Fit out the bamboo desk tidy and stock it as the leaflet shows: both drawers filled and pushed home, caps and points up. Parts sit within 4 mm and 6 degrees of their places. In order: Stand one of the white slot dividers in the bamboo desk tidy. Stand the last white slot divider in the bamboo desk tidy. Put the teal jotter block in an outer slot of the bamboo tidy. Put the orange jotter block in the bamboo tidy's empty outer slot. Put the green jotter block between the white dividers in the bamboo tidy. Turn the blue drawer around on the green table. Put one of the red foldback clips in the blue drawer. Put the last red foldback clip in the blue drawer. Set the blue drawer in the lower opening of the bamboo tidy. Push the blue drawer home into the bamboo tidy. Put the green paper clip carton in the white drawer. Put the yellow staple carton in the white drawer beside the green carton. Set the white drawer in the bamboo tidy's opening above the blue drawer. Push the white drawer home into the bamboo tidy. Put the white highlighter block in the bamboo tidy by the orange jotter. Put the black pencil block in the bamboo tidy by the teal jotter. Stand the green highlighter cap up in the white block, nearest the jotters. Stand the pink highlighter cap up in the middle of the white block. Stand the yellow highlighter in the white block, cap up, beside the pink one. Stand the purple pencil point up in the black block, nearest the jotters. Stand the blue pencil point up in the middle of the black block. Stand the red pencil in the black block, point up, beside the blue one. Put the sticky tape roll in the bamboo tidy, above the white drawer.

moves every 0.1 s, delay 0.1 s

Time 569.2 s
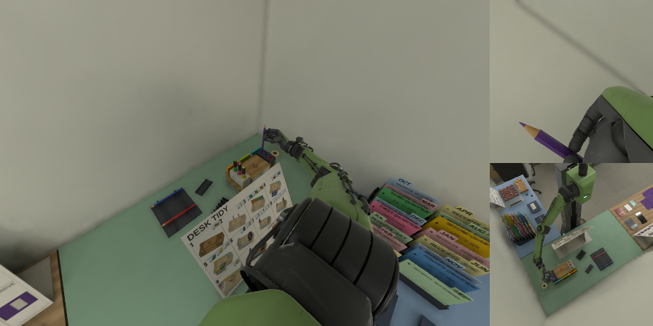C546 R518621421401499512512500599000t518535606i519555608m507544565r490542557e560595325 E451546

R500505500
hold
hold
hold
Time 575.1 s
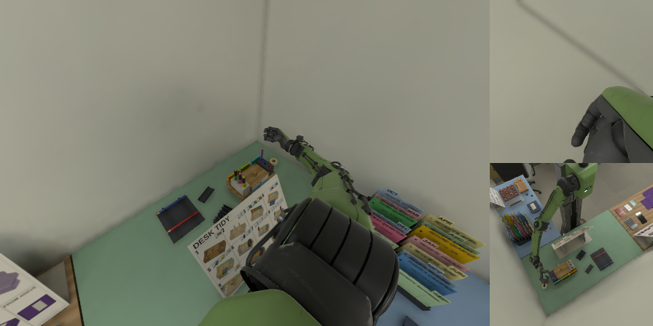C546 R518620422401499512512500599008t518530606i518564608m506543574r490540566e561594325 E451546

R499478499e500478500
R499478499e500478500
R500477499e501478500
R500477499e501478500
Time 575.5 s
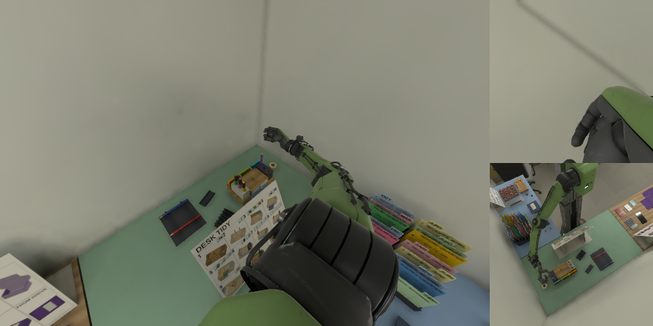C546 R518620422401499512512500599008t518530606i518564608m506543574r490540566e561594325 E451546

R500478499e500478500
R500481499e499480499
R500486499e498484499
R499491499e499490499
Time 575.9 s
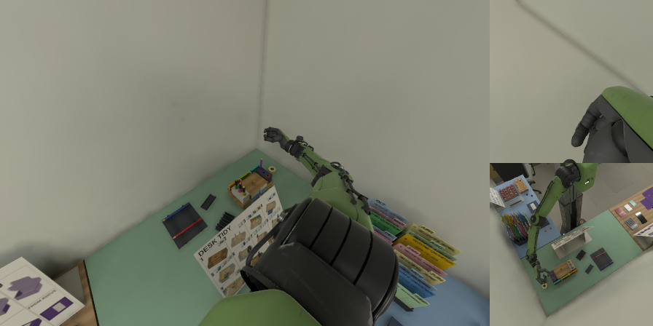C546 R518620422401499512512500599008t518530606i518564608m506543574r490540566e560593325 E451546

R499496500
hold
hold
hold
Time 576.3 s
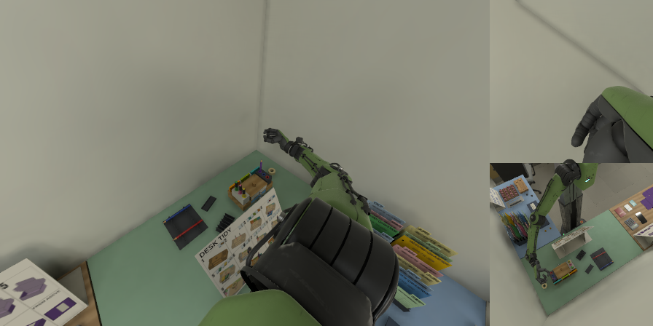C546 R518621421401499512512500599008t518530606i518564608m506543574r490540566e560595325 E451546

hold
R499493491501494500500t500499500i500501500
R498487481502488500500
R497481471503482500500
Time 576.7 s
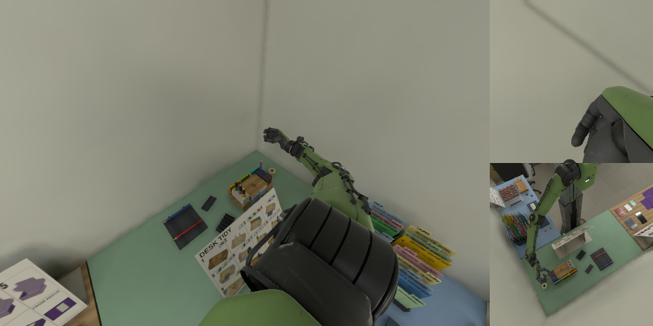C546 R518619418400499506506499600009t518530606i518564608m506543574r490540566e561594325 E451546

R496478462503477501500
R496478457501474501500
R497480456500475500500
R498484465499480500500
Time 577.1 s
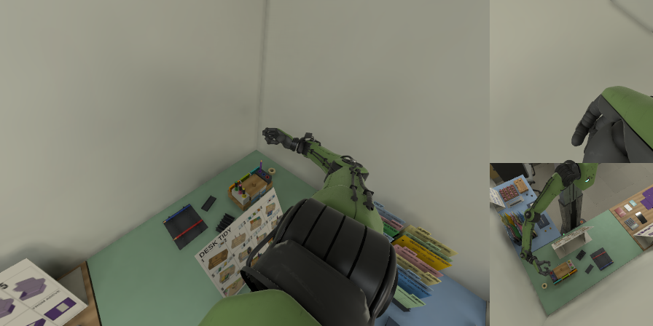C546 R517612404403498478478497597010t518529606i518565608m506543574r490540566e568588324 E451546

R499490476499486500500
R500494487
R500498496500497500500
R500499499500499500500
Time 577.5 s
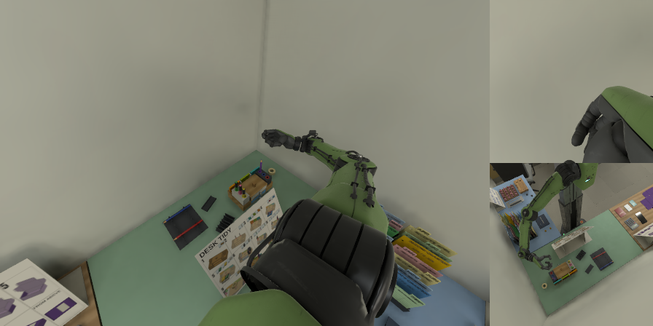C546 R517608392410498457457498590010t518529606i518565608m506543574r490540566e571584324 E451546

hold
hold
B500500505
B500500515
